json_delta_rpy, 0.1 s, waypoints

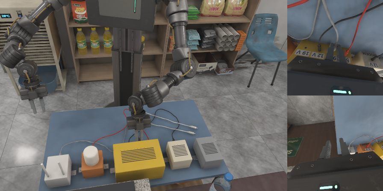R 558 -316 139, 34 16 -93, -43 91 0, 28. L 584 183 53, 35 12 -93, -31 95 1, 10. Base. Camera 1202 229 937, -73 -5 -69, -12 99 6

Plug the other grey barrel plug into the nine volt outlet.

{"right": {"position": {"x": -0.2, "y": -0.2, "z": 0.2}}, "left": {"position": {"x": 7.6, "y": 2.0, "z": -3.2}, "rotation": {"roll": -0.1, "pitch": -0.2, "yaw": -0.4}, "grip": 0.00}}
